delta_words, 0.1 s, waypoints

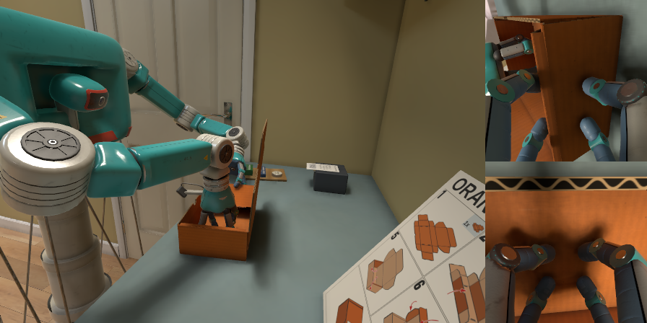R -47 356 543, 6 99 10, 79 -10 60, 32, tips 0 -22 122, 23 0 123, 0 23 123, -24 0 123. L -30 308 691, -8 53 -84, -60 65 47, 46, tips 0 29 123, 33 0 124, 0 -30 123, -29 0 123. Base. Camera 373, 1 30 95, 100 -2 0

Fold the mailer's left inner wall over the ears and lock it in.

R left 1 down 11 near 1 tipaway 0 open 14t500487505i500500500m500500500r500500499 L down 7 near 1 tipaway 0 close 1t500502500i495500499m500500500r499500499 B500500500
